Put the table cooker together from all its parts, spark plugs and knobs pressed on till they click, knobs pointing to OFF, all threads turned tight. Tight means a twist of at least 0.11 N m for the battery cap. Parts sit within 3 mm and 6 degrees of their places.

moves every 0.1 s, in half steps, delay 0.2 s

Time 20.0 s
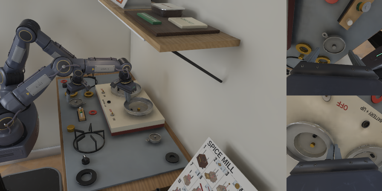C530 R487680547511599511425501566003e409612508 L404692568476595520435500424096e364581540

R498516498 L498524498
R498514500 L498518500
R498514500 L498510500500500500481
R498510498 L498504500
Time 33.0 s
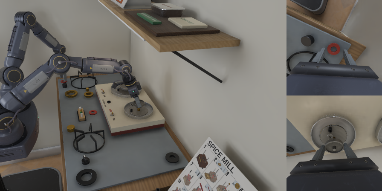C530 R503675533535593505485500599063e407609508 L361699649500600500437500578060e333582604

R498514498 L500514496
R498516498 L500512498
R500516498 L500508498
R500512498 L498504498500500502479
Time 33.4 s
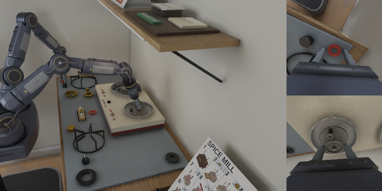C530 R503678533535593505485500599063e407610509 L361702649500600500436500577060e334583605

R498508496
R498506496
hold
hold
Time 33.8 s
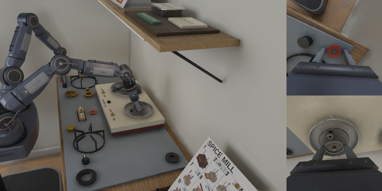C530 R503681533535594505485500599063e408611509 L361704649499600500436500577060e335584606

hold
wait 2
R498500498500500500513 L500490498502500498492
L500478498
L498460498500500500500
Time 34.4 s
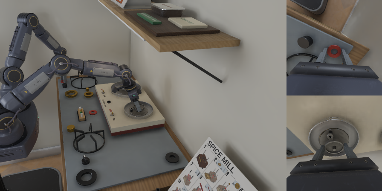C530 R503681533535593505485500599063e408611509 L361703649499600500436500577046e335584606

L500444496
L506428492
R500496496 L516422484
R500488496 L536426468
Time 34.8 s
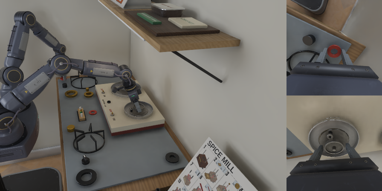C530 R503681533535593505485500599076e408611509 L361696649500600500436500577046e332581603

R498480498 L554436452
R488468498 L570450440
R476458498500498502460 L580460435
R452462498500494504460 L582472433
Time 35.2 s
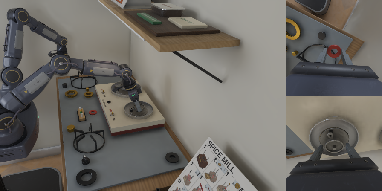C530 R503680533535593505485500599076e408610509 L369681643500600500436500577046e327576595

R426472497500490506460e446446506 L586480429
R402486495498488508460 L587488427
R388494495498488510469 L587492427
R384502495498486510500 L587496429
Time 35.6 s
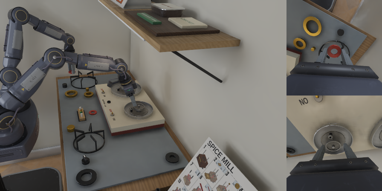C530 R494673533533594506481500598054e400601509 L386675629499600500436500577046e330575592

R384506495496486510500 L584498431
R382510495496486512500 L587500429
R384512495496486512500e438464488 L584500429
R382514495496484512500e438468488 L587502427
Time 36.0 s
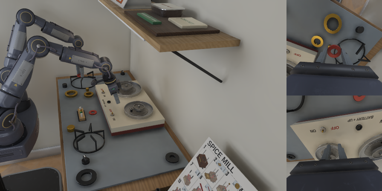C530 R470673532526596507471500596023e384588507 L405674614499600500436499577046e341577591

R384518495496486510500 L584502431
R386522495496486510500 L586504431500502498500
R390528495496486510500 L582506431
R406532495496488510500 L572510438
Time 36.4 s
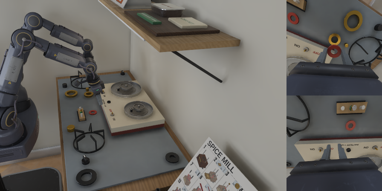C530 R446676532518598507461500592023e371580504 L423675600499600500437499577046e354580587

R420536495496490508500 L564510446
R444538496496494506500 L550512458
R464538498 L536514468
R480530498500498502500 L522514480
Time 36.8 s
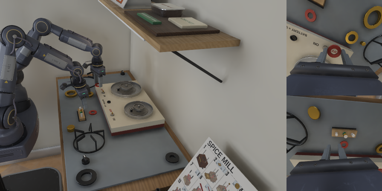C530 R425683531511599506453500588023e363577501 L439677587500600500437500578046e367586581

R490520498e504508514 L512510490
Re500506510 L502504496
hold
hold
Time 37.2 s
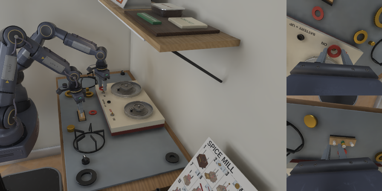C530 R420690531509599505451500587023e362578503 L445680582500600500437500578046e372590579

hold
R500500500
hold
hold
R498498498
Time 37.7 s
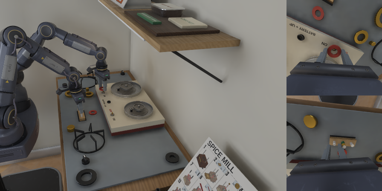C530 R420690531509599505451500587023e362579504 L445680582500600500437500578046e372590579

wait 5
R500504500 L500502498
R500508500 L502506498
R500516500 L502512498
R500520500 L500516498
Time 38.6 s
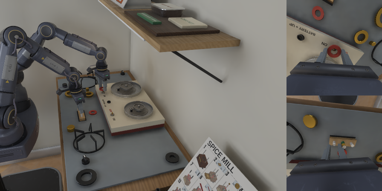C530 R421690531509599505451500587023e362579504 L445681582500600500437500578046e373590579

R500522500 L498518498
R500520500 L498518498
R498514498 L498516498
R498508498500500500477 L498514498
